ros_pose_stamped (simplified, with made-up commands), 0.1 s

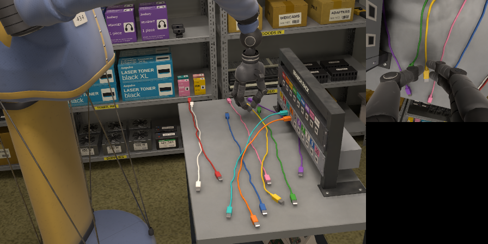R 706 110 50, -2 3 -100, -83 -56 0, 7, tips 0 -18 176, 15 7 178, -15 16 178. Base. Camera 882 -1336 802, -25 83 -49, 96 25 -7
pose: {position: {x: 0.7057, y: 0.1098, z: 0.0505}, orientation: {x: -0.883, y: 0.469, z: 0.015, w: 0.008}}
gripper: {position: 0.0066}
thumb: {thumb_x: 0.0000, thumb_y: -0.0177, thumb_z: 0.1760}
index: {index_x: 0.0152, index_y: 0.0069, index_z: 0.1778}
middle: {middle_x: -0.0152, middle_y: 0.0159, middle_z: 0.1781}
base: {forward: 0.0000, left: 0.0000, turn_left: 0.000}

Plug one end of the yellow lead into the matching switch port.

pose: {position: {x: 0.7041, y: 0.1078, z: 0.0708}, orientation: {x: -0.832, y: 0.554, z: 0.021, w: -0.001}}
gripper: {position: 0.0000}
thumb: {thumb_x: 0.0000, thumb_y: -0.0136, thumb_z: 0.1746}
index: {index_x: 0.0152, index_y: 0.0031, index_z: 0.1763}
middle: {middle_x: -0.0152, middle_y: 0.0119, middle_z: 0.1767}
base: {forward: 0.0001, left: 0.0001, turn_left: 0.000}
